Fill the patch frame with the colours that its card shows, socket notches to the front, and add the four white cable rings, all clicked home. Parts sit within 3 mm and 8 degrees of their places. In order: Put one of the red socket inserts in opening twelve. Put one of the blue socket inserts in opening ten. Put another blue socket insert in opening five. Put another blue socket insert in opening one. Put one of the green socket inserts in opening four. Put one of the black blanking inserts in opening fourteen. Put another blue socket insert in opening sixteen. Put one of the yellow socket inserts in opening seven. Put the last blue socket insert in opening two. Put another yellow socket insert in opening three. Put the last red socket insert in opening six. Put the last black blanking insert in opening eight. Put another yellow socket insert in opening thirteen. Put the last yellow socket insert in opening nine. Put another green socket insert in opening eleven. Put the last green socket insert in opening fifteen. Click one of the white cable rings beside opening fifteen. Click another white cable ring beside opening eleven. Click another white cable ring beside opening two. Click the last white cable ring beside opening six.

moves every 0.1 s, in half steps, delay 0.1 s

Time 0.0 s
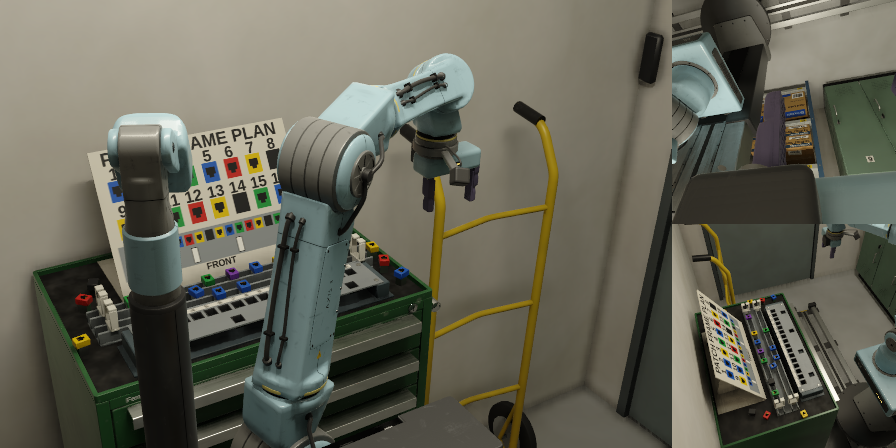C527 R539649550500600500586500551072e498599479

hold
R497514516500492500500
R493534541500482500461
R490552565500474500500
R488562575500468500500
R487566579500464500500
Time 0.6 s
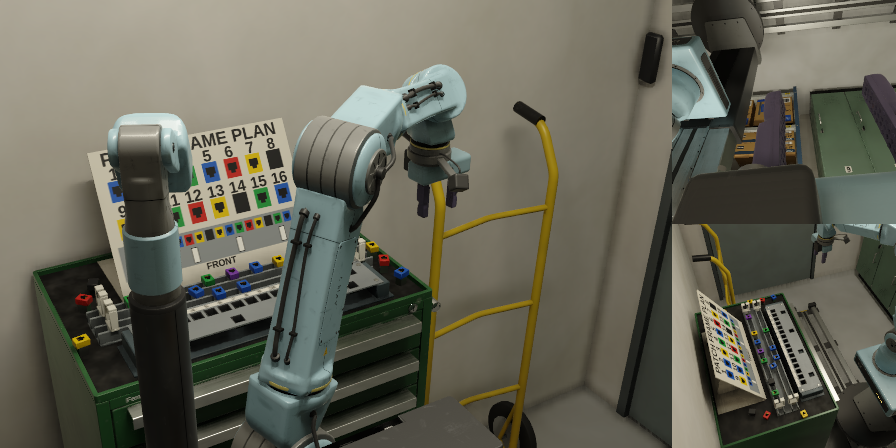C527 R537658560500600500577500564046e502601484

R487566579500464500500
R487566581502464500500
R487566579502466500500
R487566581500466500500
R487566581500464500500
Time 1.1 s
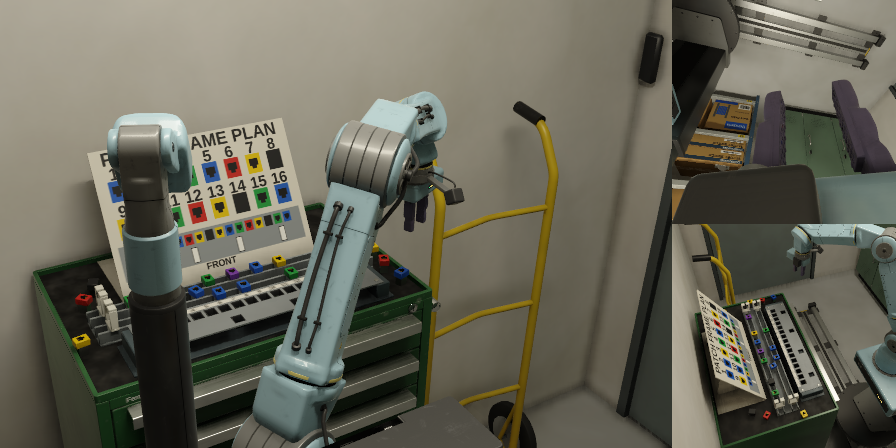C527 R533676582500600500552501586033e511609502

R487566581502464500500
R487564579502466500500
R487566579500466500500
R487566579500464500500
R487564579502464502500
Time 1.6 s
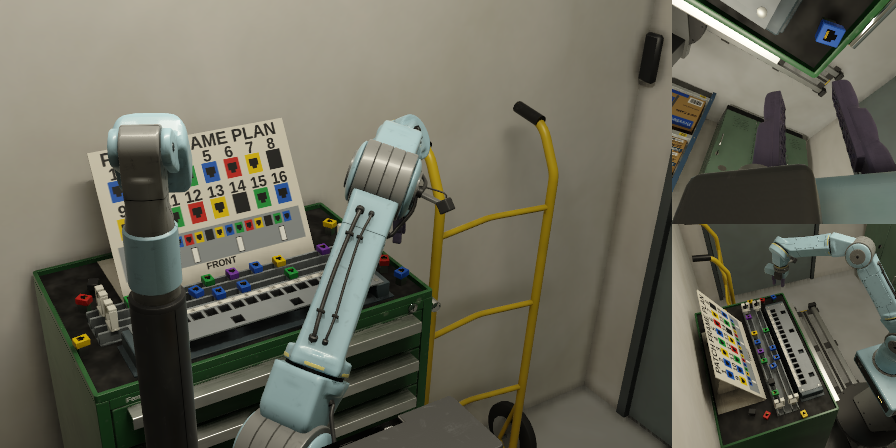C527 R529695604499600499520501598033e517624523

R487566581502466500500
R491564572500470500500
R493554552500476500500
R495538532502486500500
hold
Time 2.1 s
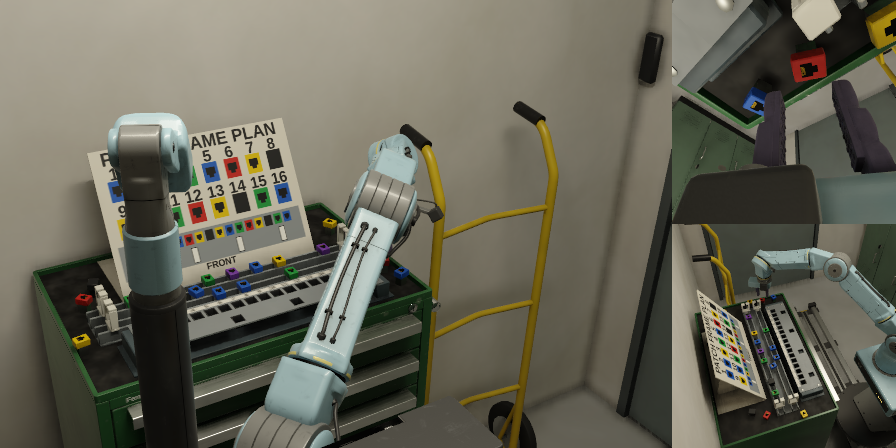C527 R526711622499600499492501600033e518644541

R500502502
hold
hold
R500504500500500498500
R498512498e507502497
R496522499500500498500
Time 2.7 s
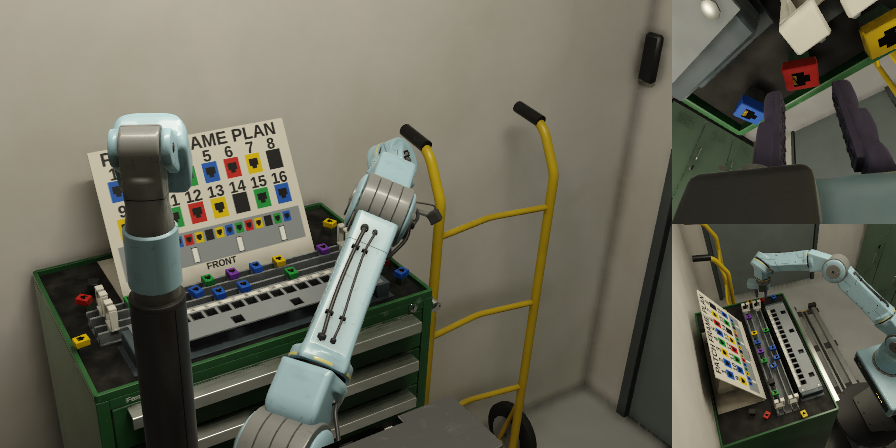C527 R526712623499600499492501600033e518646543

R500530502
R499524504
hold
hold
R500500500500500500467
